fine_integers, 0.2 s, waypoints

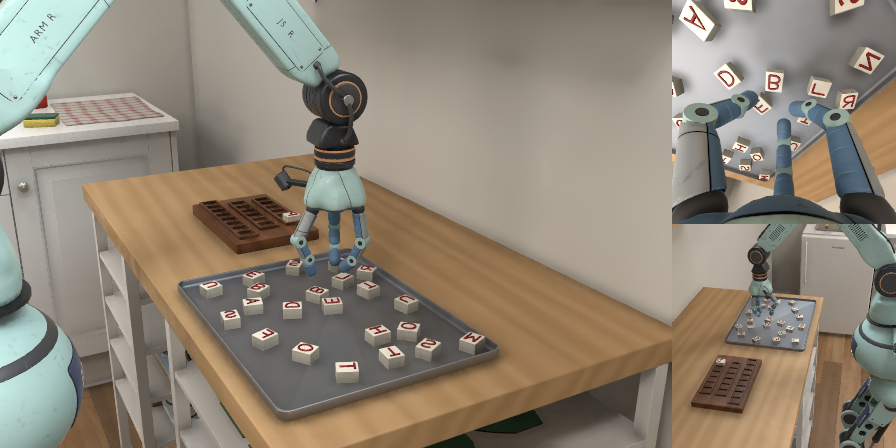R 481 -21 949, 0 1 -100, 100 7 0, 32, tips 0 -41 147, 13 8 146, -13 8 147. Base. Camera 1 -952 1377, 43 84 -33, 89 -46 -1
48147,-2130,94911,-21333,-22993,-39,3184,0,-4130,14674,1342,754,14634,-1306,750,14670,0,0,0

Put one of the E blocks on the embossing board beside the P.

47677,-4721,93868,-23962,-20186,76,3232,0,-4149,14672,1355,754,14631,-1324,745,14662,-20,-15,1
